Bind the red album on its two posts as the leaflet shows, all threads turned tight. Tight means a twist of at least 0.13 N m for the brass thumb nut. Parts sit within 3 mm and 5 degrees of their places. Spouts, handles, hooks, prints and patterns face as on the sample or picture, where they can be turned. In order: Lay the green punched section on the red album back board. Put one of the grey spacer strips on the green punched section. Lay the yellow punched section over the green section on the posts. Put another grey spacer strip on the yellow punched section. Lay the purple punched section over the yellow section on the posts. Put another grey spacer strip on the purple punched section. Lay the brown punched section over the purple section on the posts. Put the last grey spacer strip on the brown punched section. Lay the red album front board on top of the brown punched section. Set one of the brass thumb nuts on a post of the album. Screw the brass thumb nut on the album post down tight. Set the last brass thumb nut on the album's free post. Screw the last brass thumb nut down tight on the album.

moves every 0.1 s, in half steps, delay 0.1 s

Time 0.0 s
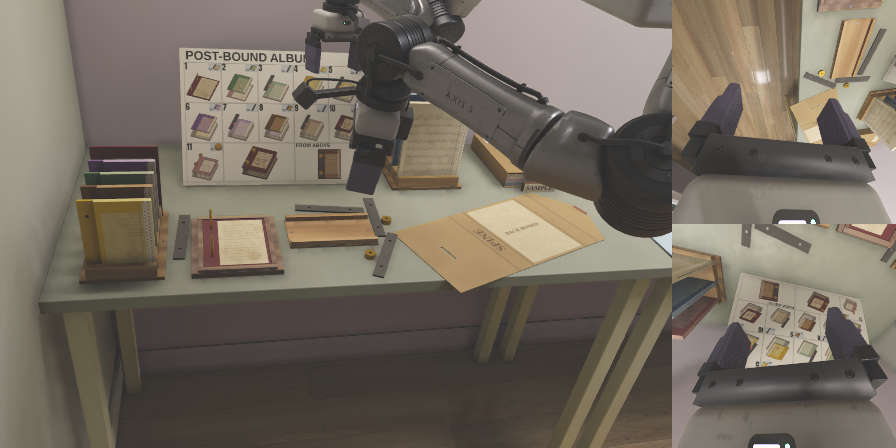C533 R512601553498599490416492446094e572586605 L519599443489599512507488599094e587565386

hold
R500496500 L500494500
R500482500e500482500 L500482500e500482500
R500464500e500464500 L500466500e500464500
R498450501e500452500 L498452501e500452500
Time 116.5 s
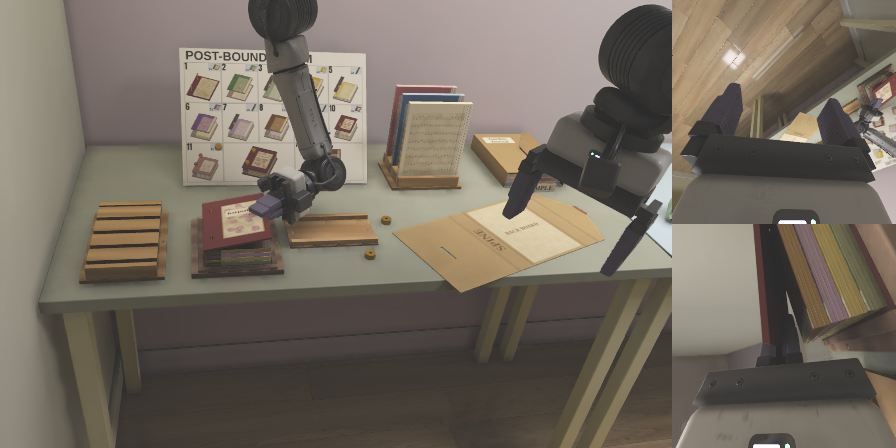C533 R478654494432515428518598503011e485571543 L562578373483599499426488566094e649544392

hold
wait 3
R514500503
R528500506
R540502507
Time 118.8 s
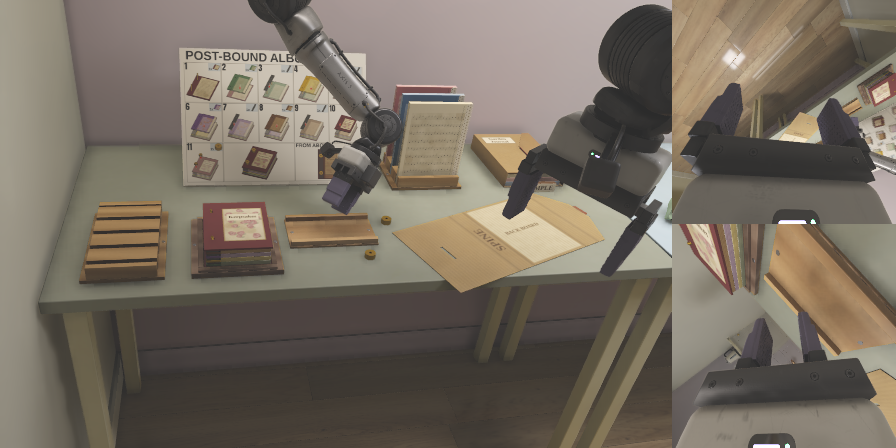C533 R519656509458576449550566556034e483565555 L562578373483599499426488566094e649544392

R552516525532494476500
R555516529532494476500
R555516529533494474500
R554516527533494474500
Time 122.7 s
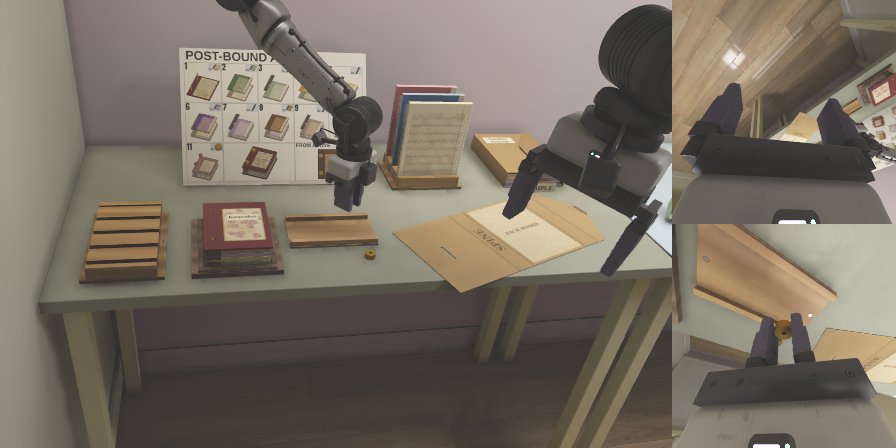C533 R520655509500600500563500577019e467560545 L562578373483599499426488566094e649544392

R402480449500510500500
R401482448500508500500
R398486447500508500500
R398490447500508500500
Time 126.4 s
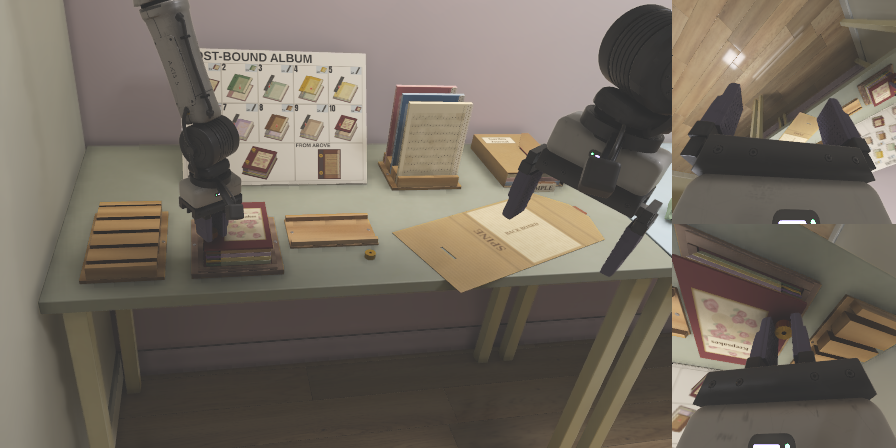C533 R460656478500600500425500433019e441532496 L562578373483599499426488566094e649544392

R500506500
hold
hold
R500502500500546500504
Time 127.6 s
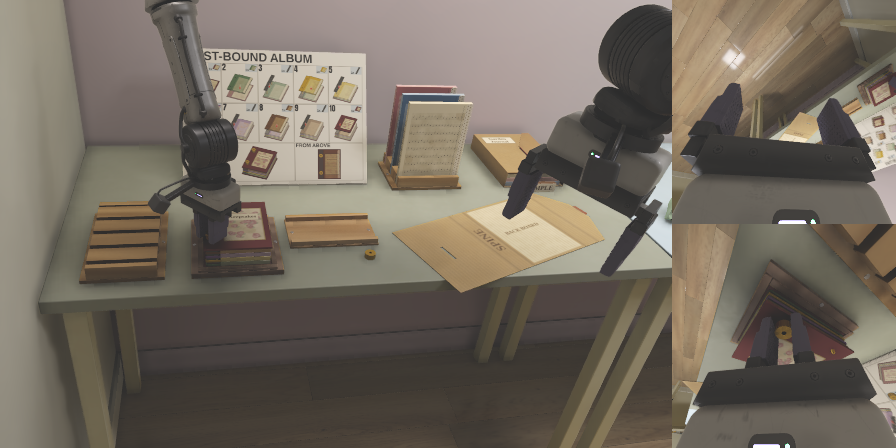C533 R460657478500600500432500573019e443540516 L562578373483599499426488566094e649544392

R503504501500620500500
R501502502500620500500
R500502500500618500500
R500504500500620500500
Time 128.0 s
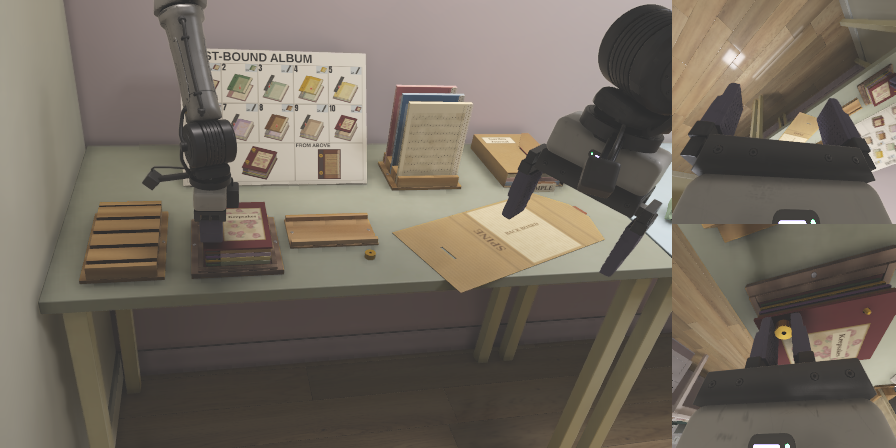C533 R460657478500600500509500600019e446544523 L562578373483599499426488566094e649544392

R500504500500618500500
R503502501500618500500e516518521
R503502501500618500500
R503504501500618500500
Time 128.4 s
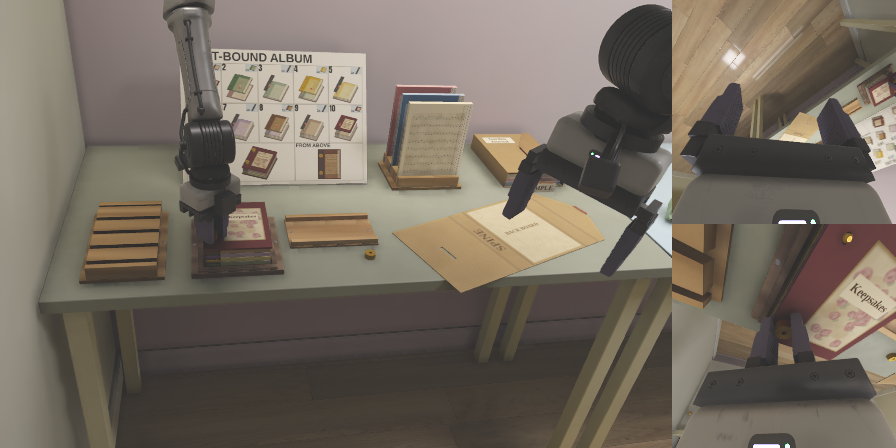C533 R460657478500600500580500560019e449547528 L562578373483599499426488566094e649544392

R501504502500618500500
R501504502500618500500
R500502500500618500500
R500504500500618500500
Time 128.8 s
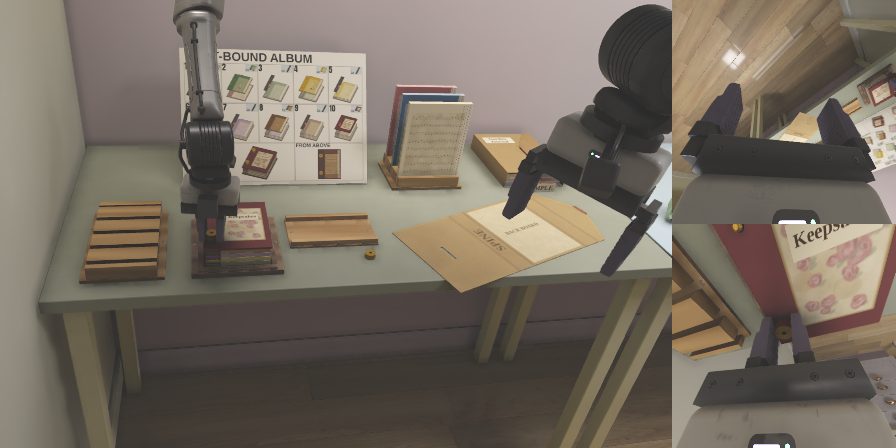C533 R460657478500600500600500492019e452550532 L562578373483599499426488566094e649544392

R502504499500618500500
R503504501500618500500e526520519
R501504502500618500500
R503504501500618500500
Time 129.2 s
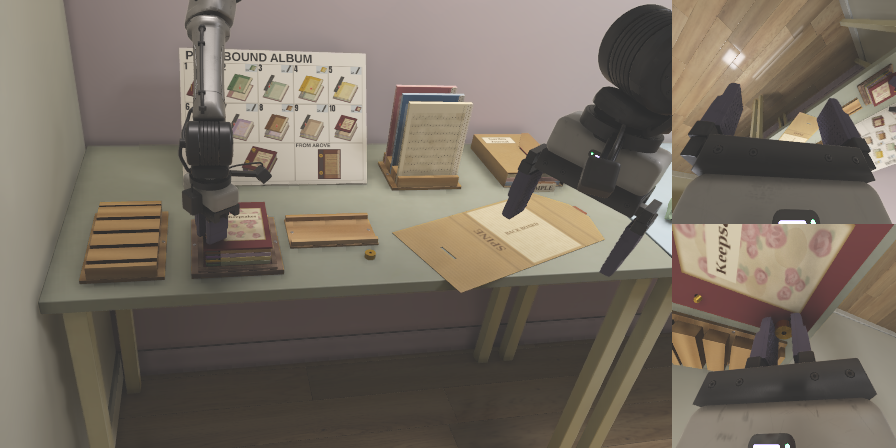C533 R460657478500600500552500415019e458555538 L562578373483599499426488566094e649544392

R503504501500618500500
R503504501500618500500
R503504501500618500500e540526517
R503504501500618500500
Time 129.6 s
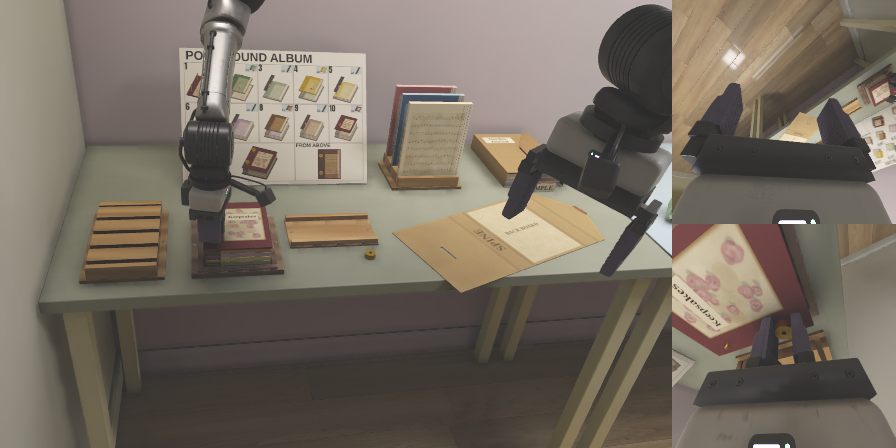C533 R460657478500600500482500402019e464559541 L562578373483599499426488566094e649544392

R503504501500618500500
R503504501500618500500
R503504501500618500500e553530508
R502502499500618500500e569538503
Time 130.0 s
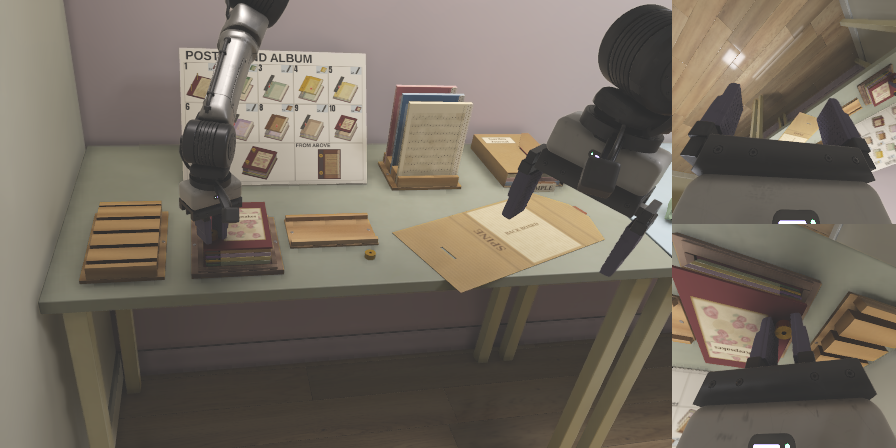C533 R460657478500600500410500457019e476566545 L562578373483599499426488566094e649544392

R502502499500610500510e602550495
R503504501500572500509
R503504501500530500500
Re512506497
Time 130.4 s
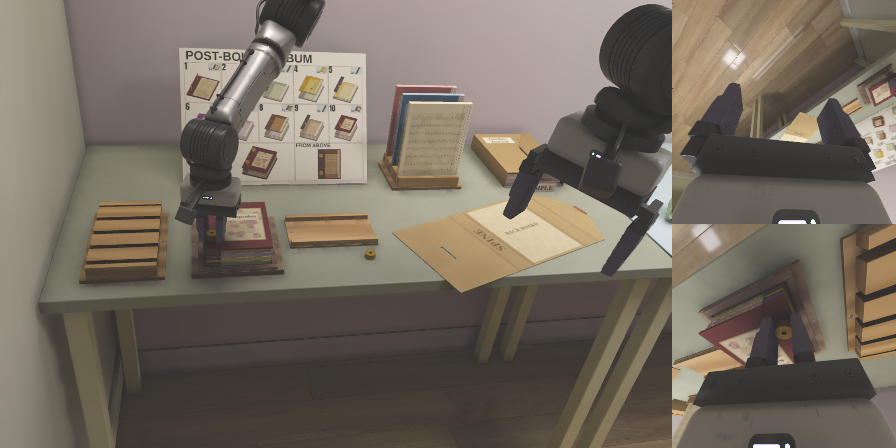C533 R460657478500600500400500508021e489573544 L562578373483599499426488566094e649544392

hold
hold
hold
hold
hold
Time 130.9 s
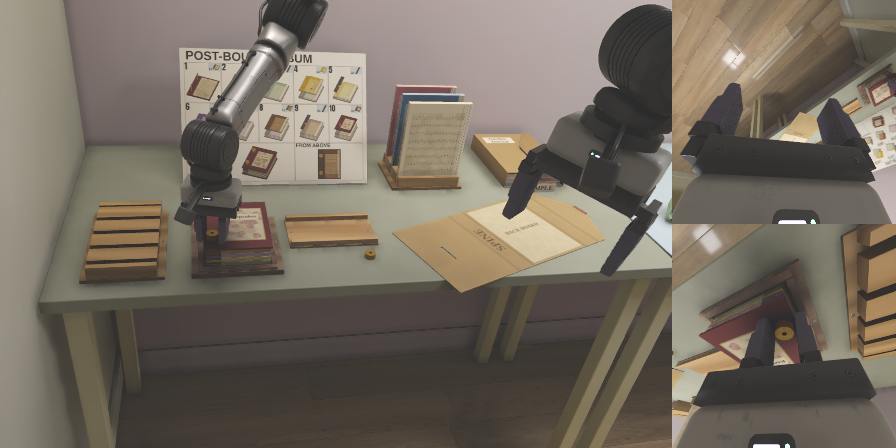C533 R461658478500600500400500508028e491573544 L562578373483599499426488566094e649544392

hold
R500500500500454500500e496498501
R500498500500408500500
R499498498500386500500
R497498499500384500500
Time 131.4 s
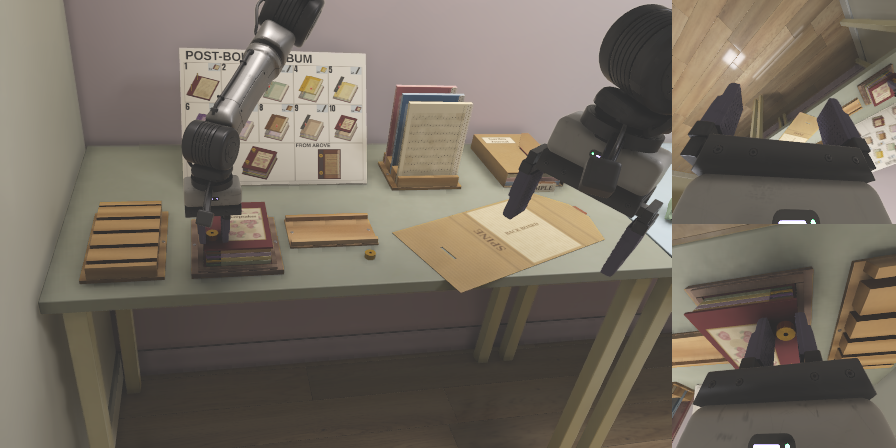C533 R461657478500600500405500468028e489572544 L562578373483599499426488566094e649544392

R498500501499384498500
R501500502499384498500
R498500501500384500500e440468492
R500500500500384500500
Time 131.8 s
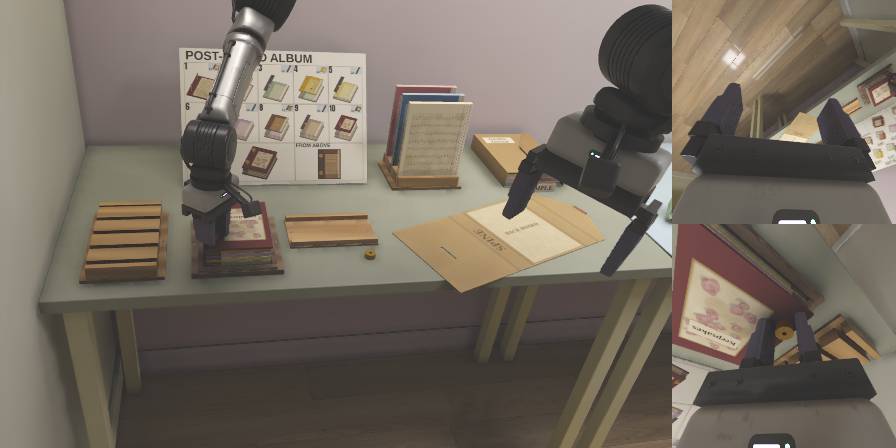C533 R461657478500600500468500405028e474565544 L562578373483599499426488566094e649544392

R498500501500384500500
R501500502502384499500
R500500500502384499500
R499500498500384500500
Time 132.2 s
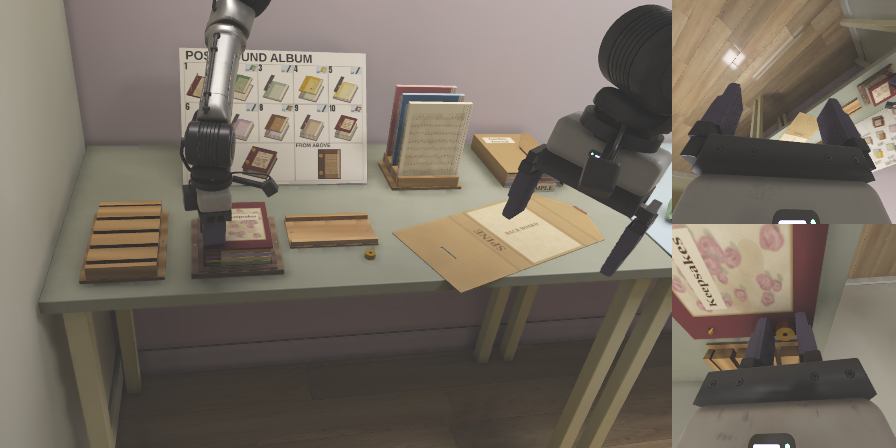C533 R461657478500600500539500408028e466560542 L562578373483599499426488566094e649544392

R500500500500384500500
R500498500499384498500
R499498498502384499500e465474475
R500500500500384500500
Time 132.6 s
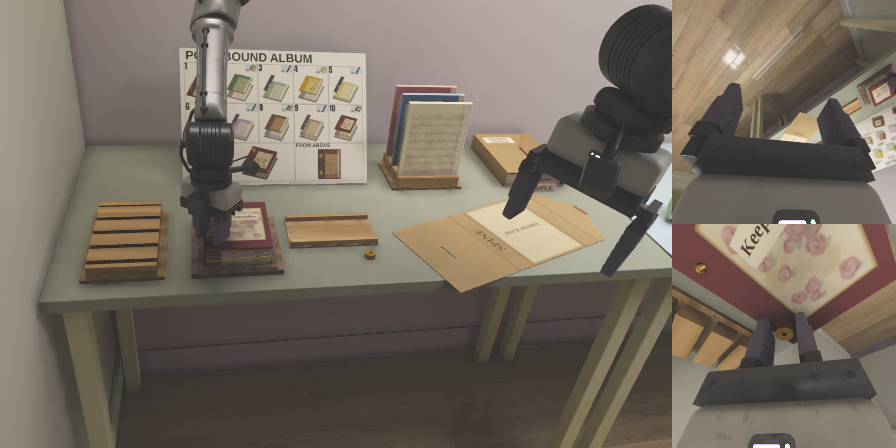C533 R461657478500600500594500466028e459556539 L562578373483599499426488566094e649544392

R500500500500384500500
R501500502502384499500
R499498498500384500500
R499500498500384500500
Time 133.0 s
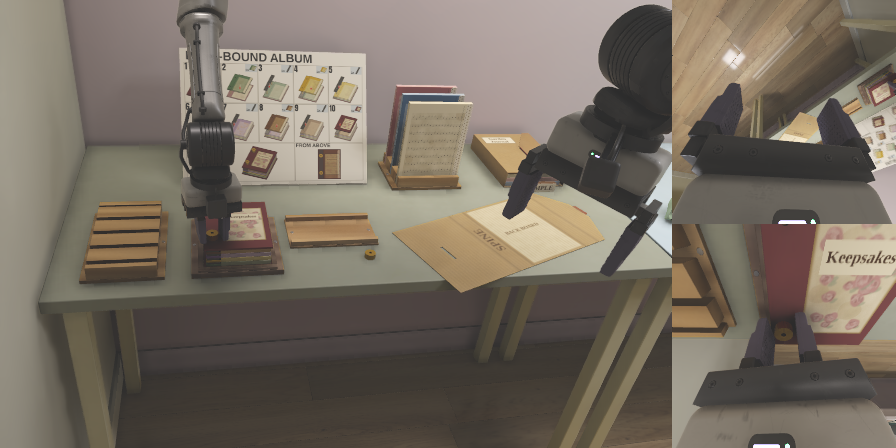C533 R460657478500600500584500554028e452550533 L562578373483599499426488566094e649544392

R500500500500384500500
R500500500500384500500
R500498500500384500500
R500500500502384499500
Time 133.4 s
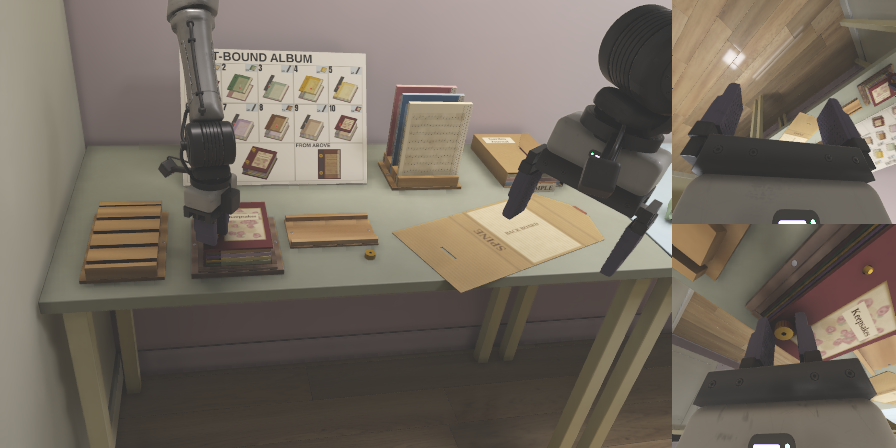C533 R460657478500600499527501596028e449548529 L562578373483599499426488566094e649544392

R500500500502384499500e481480464
R499500498500384500500
R500498500500384500500
R502500499500384500500
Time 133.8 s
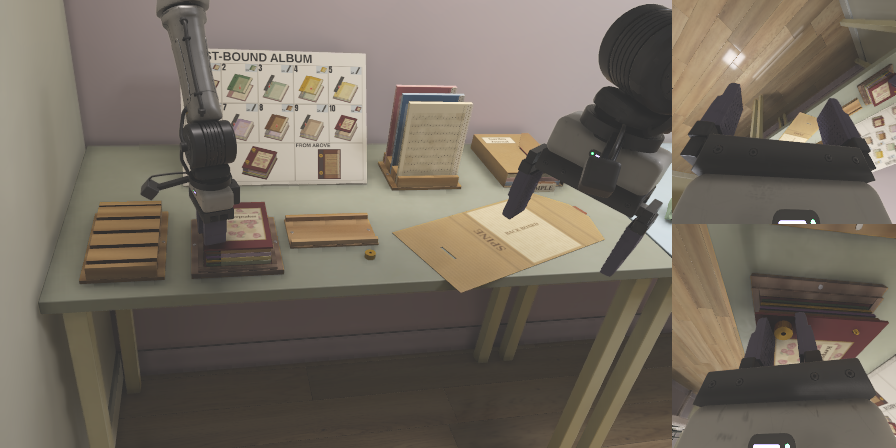C533 R460657478500600500439500580028e445543521 L562578373483599499426488566094e649544392

R502500499500384500500
R500500500500384500500
R498500501502386499500e487478454
R500500500502388499488
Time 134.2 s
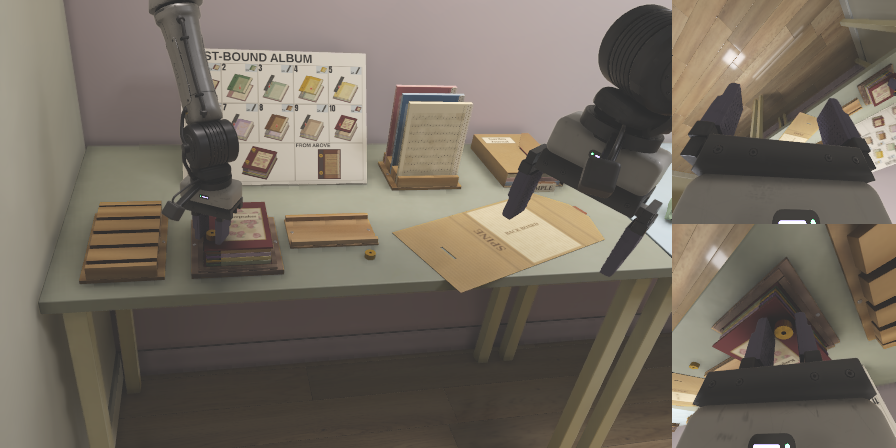C533 R461657478500600500402500520028e443541516 L562578373483599499426488566094e649544392

R501498497500388500500
R501500502500392500500
R498500501500426500500
R499500498500468500500
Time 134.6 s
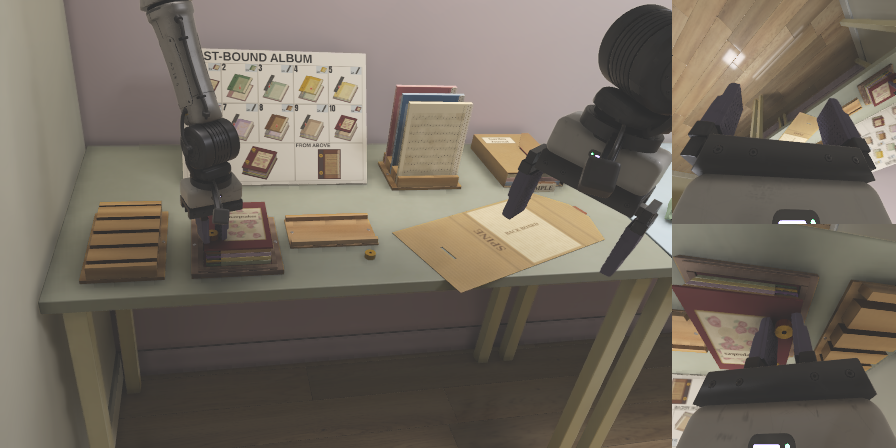C533 R460657478500600500418500443019e441536505 L562578373483599499426488566094e649544392

hold
hold
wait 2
R500500500500544500504
R500500500500590500500
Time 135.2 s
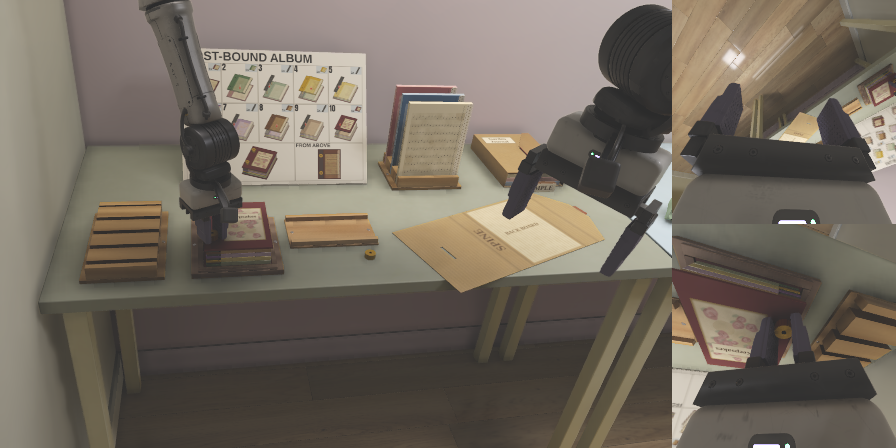C533 R460657478500600500419500441019e441536505 L562578373483599499426488566094e649544392

R500500500500612500500
R500500500500614500500
R500500500500614500500
R500500500500614500500
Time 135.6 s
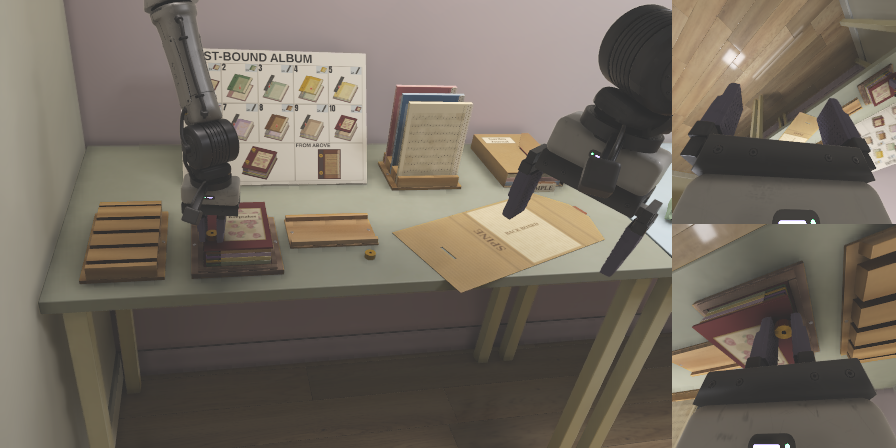C533 R461657478500600500401500517019e443540515 L562578373483599499426488566094e649544392

R499500498500612500500
R499500498500612500500
R499500498500614500500
R498500501500614500500
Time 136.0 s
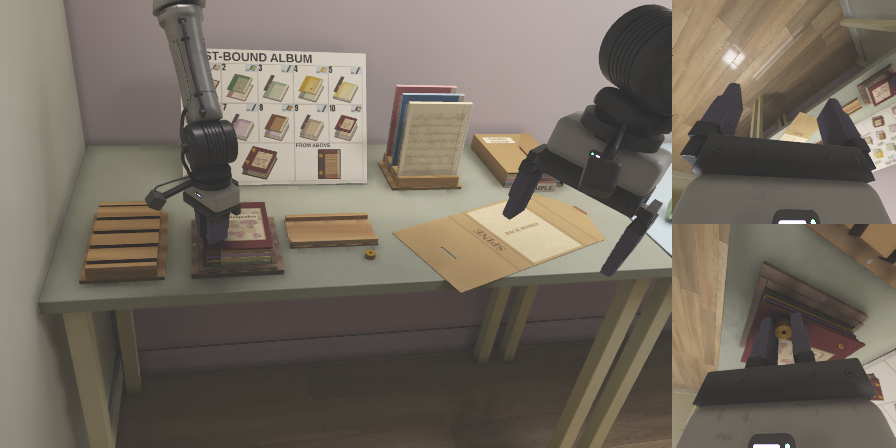C533 R461657478500600500443500582019e445544522 L562578373483599499426488566094e649544392

R498500501500614500500
R500500500500614500500
R500500500500612500500
R500500500500612500500
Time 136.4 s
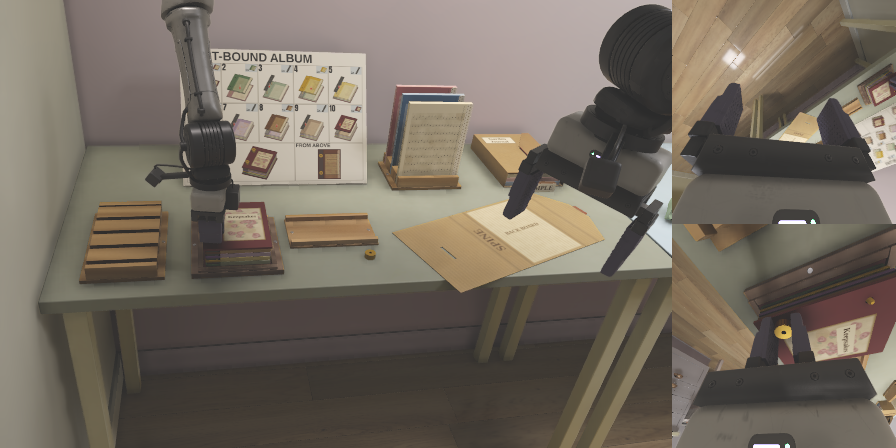C533 R461657478500600500521500598019e449547528 L562578373483599499426488566094e649544392

R500500500500614500500
R501500502500614500500
R501500502501614502500e518514520
R501500502501614502500
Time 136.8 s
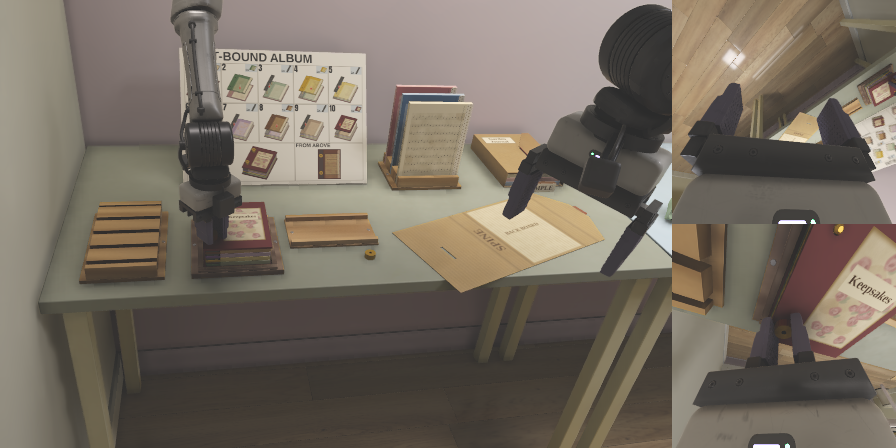C533 R460657478500600500579500561019e452550532 L562578373483599499426488566094e649544392

R501500502500612500500
R501500502500612500500
R501500502500614500500
R501500502500614500500
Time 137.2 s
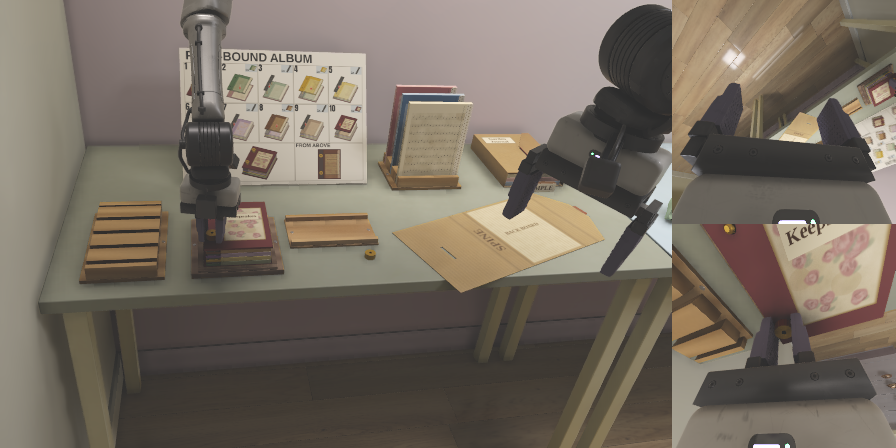C533 R460657478500600500597500476019e457554537 L562578373483599499426488566094e649544392

R501500502500612500500
R503500501500612500500
R503500501500614500500e533522517
R503500501500614500500
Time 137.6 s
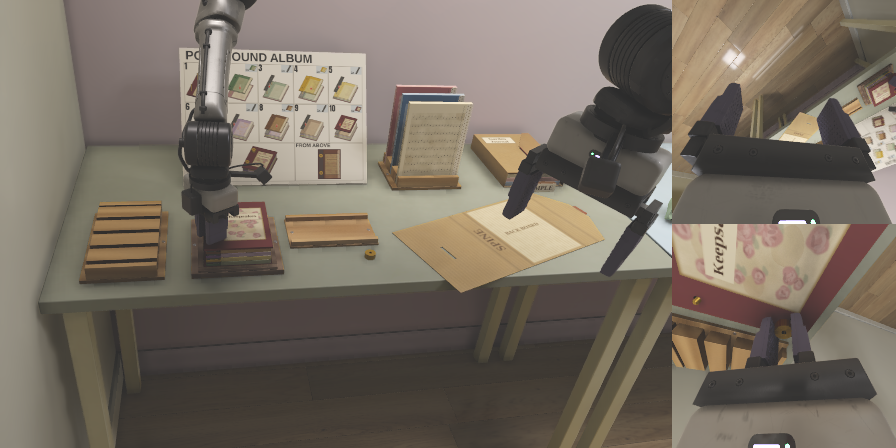C533 R460657478500600500559500419019e462558541 L562578373483599499426488566094e649544392

R503500501500614500500
R502500499500612500500
R503500498500612500500
R503500498500612500500e550530508
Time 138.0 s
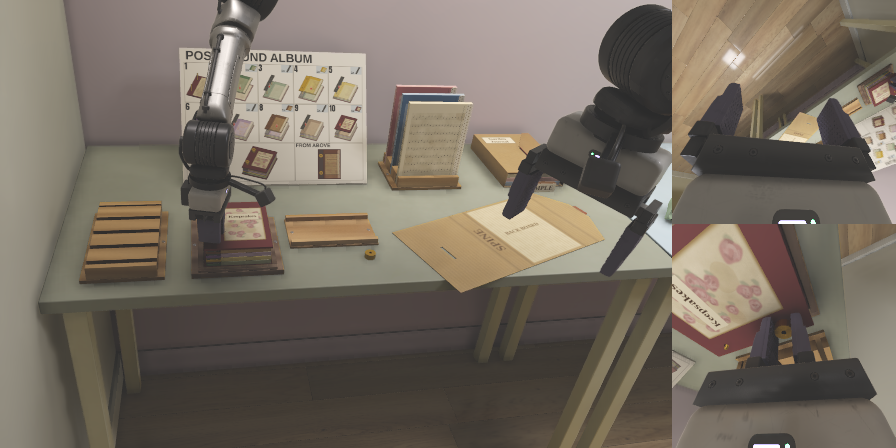C533 R460657478500600500473500404019e473564544 L562578373483599499426488566094e649544392

R503500498500614500500
R503500498500614500500
R503502498500614500500e559530495
R502500496500612500500
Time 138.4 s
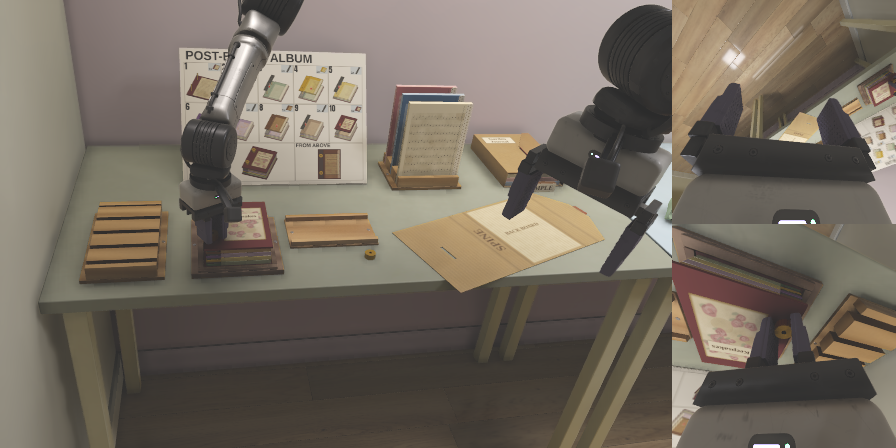C533 R460657479500600500412500453019e485570545 L562578373483599499426488566094e649544392

R501500494500612500500e603544471
R501500494500606500510e636554449
R503500498500570500509
R502502499500528500500e542514477
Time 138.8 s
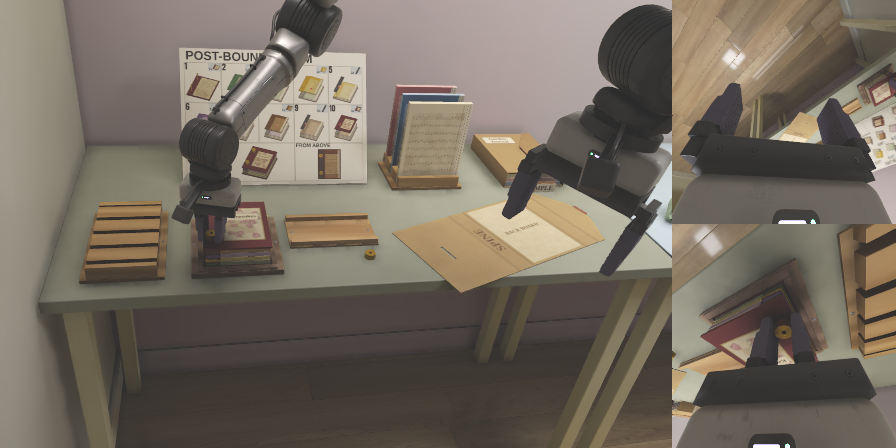C533 R460657479500600500402500520019e501577540 L562578373483599499426488566094e649544392

hold
hold
R499498496
hold
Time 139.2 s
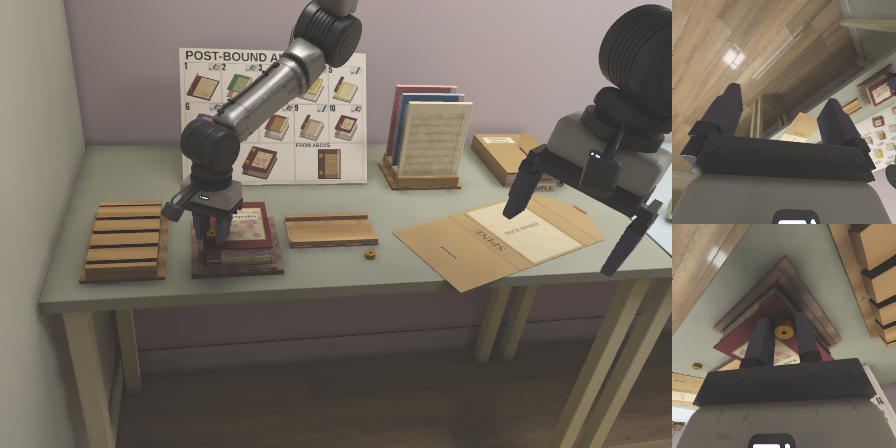C533 R461658479500600500405500532028e507579538 L562578373483599499426488566094e649544392

hold
hold
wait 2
R500500500500454500500e495498503
R500500500500408500500
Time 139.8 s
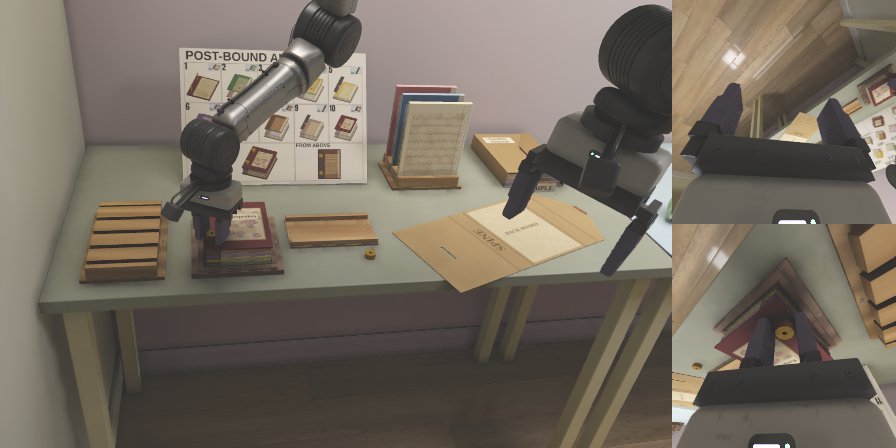C533 R460657478500600500405500532028e507579538 L562578373483599499426488566094e649544392

R500500500500384500500
R498500501500382500500
R500500500499384498500
R500500500499384498500e425470520
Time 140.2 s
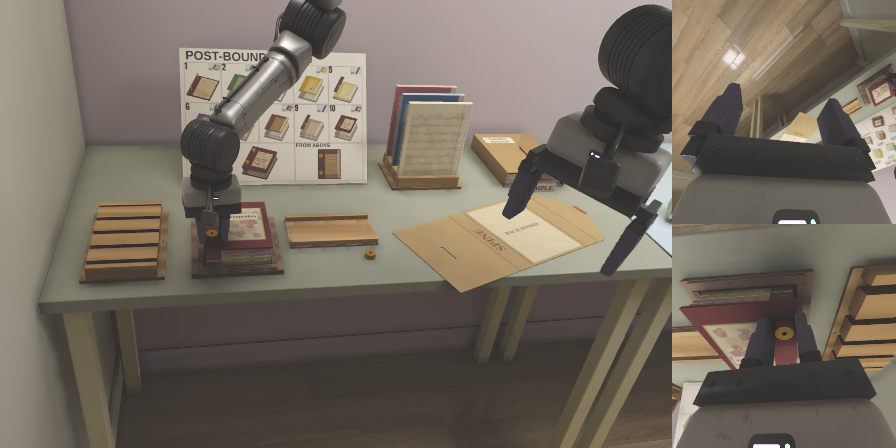C533 R461658478500600500412500452028e495575543 L562578373483599499426488566094e649544392

R498498501500384500500
R498498501500384500500
R502500499500384500500
R500500500500384500500
